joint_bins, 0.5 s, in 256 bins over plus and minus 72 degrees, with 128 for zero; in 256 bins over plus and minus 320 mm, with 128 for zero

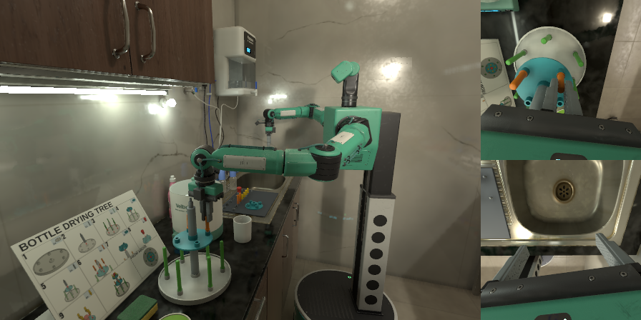R joints 125 79 -122 114 -83 89 -146, 476 -450 289, 0 0 -100, -1 -100 0, 110. L joints 74 64 -69 64 81 -93 -111, 627 631 220, 0 0 -100, -94 34 0, 11. Torso joints 756. Base. Camera 382 1402 609, 16 -96 -23, -99 -16 -2

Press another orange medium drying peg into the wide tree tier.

128 127 128 127 128 128 128 255 128 127 123 126 130 133 127 0 128 128 128 128
